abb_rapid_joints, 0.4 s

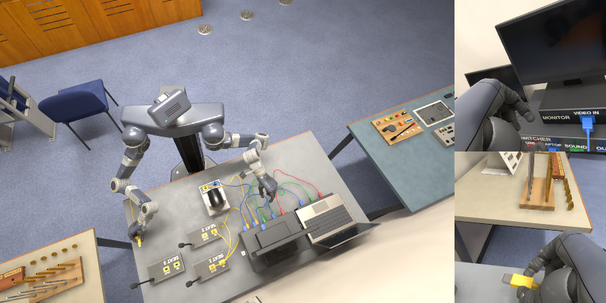R joints 35 52 -72 98 1 -107 127, 569 -228 103, 55 7 -83, 14 -99 1, 3, tips 15 35 124, 16 61 126, 6 44 64, -10 41 57, -22 41 52. L joints 95 72 -48 121 51 -89 56, 412 471 315, 47 2 -88, -61 -72 -34, 16, tips 15 -25 124, 16 -69 125, 6 -43 74, -10 -40 66, -22 -39 59. Torso joints 550. Base. Camera 687 261 1477, -43 2 -90, 4 100 0
T_ROB_R: MoveAbsJ [35.1,51.7,-72.4,97.9,1.1,-106.6,127.0], vmax, fine, tool0;
T_ROB_R: g_MoveTo 2.7;
T_ROB_R: Set_thumb [15.4,34.6,124.0];
T_ROB_R: Set_index [16.0,60.9,125.6];
T_ROB_R: Set_middle [6.4,43.7,64.2];
T_ROB_R: Set_ring [-9.8,40.9,57.2];
T_ROB_R: Set_little [-21.8,40.9,52.0];
T_ROB_L: MoveAbsJ [94.5,71.5,-47.6,120.8,51.2,-88.9,55.7], vmax, fine, tool0;
T_ROB_L: g_MoveTo 16.4;
T_ROB_L: Set_thumb [14.9,-24.8,123.8];
T_ROB_L: Set_index [15.6,-69.2,125.1];
T_ROB_L: Set_middle [5.8,-43.2,74.2];
T_ROB_L: Set_ring [-9.9,-40.3,65.8];
T_ROB_L: Set_little [-21.6,-38.8,59.5];
Set_torso [549.8];
Set_base [0.0,0.0,0.0];

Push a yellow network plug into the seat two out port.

T_ROB_R: MoveAbsJ [35.5,62.6,-66.0,101.0,20.4,-106.8,102.1], vmax, fine, tool0;
T_ROB_R: g_MoveTo 0.0;
T_ROB_R: Set_thumb [16.3,43.3,121.4];
T_ROB_R: Set_index [17.1,52.0,122.6];
T_ROB_R: Set_middle [6.4,44.8,62.6];
T_ROB_R: Set_ring [-10.7,42.5,55.6];
T_ROB_R: Set_little [-21.6,41.3,51.6];
T_ROB_L: MoveAbsJ [94.5,71.6,-47.5,120.7,51.3,-88.9,55.7], vmax, fine, tool0;
T_ROB_L: g_MoveTo 16.8;
T_ROB_L: Set_thumb [14.8,-25.4,123.9];
T_ROB_L: Set_index [15.4,-68.8,125.1];
T_ROB_L: Set_middle [5.7,-43.2,74.3];
T_ROB_L: Set_ring [-9.9,-40.4,65.7];
T_ROB_L: Set_little [-21.4,-38.8,59.5];
Set_base [0.1,0.0,0.0];
